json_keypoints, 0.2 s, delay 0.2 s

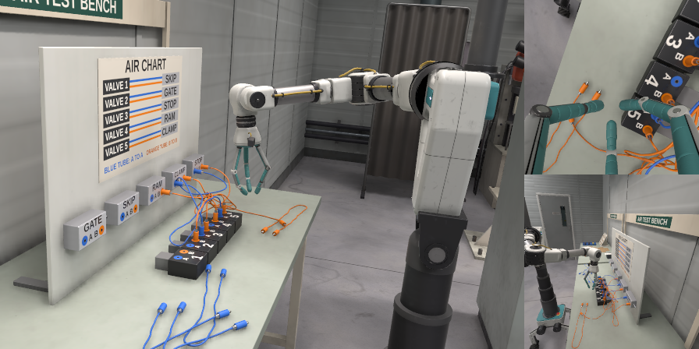R 506 -420 149, -13 -3 -99, 99 -10 -12, 26, tips 0 -19 200, 17 10 199, -17 10 199. Base. Camera 153 1034 607, 21 -94 -26, -97 -23 7
{"arm": {"points": [521.0, -415.8, 267.8, 483.0, -417.6, 151.7, 528.5, -422.3, 146.0], "thumb": [0.0, -19.5, 199.5], "index": [16.9, 9.6, 199.2], "middle": [-16.9, 9.7, 199.5]}, "base": [0.0, 0.0, 0.000]}

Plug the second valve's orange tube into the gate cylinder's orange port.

{"arm": {"points": [505.9, -476.3, 249.0, 469.1, -454.8, 134.4, 495.4, -492.6, 128.3], "thumb": [0.0, -19.3, 199.5], "index": [17.3, 9.5, 199.9], "middle": [-16.9, 9.7, 199.8]}, "base": [-0.1, 0.0, 0.000]}
